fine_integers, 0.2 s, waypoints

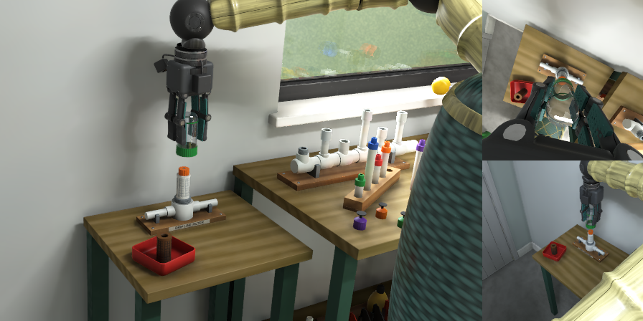R 775 7 205, 0 0 -100, 2 -100 0, 39. Camera -259 755 646, 70 -61 -36, -63 -77 7
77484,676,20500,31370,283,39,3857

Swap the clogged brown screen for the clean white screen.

77848,792,18558,31353,2650,102,3030
